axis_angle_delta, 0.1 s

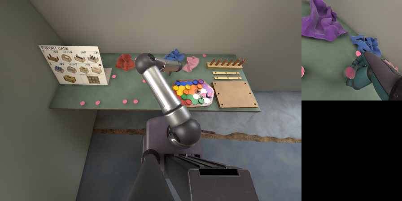R 646 -21 22, 0 0 -100, 100 -1 0, 20, tips 15 21 124, 15 69 125, 7 44 67, -10 41 59, -21 40 53. Base. Camera 3 155 797, 41 0 -91, 0 -100 0

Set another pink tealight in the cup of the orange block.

position: -0.2 -0.4 4.0; rotation: -0.12 0.12 0.99 0.5; gripper: 0.6; thumb: 0.0 0.6 -0.1; index: 0.1 -0.5 -0.1; middle: 0.0 0.0 0.0; ring: 0.0 0.0 0.0; little: 0.0 0.0 0.0
base: 0.0 0.0 0.0
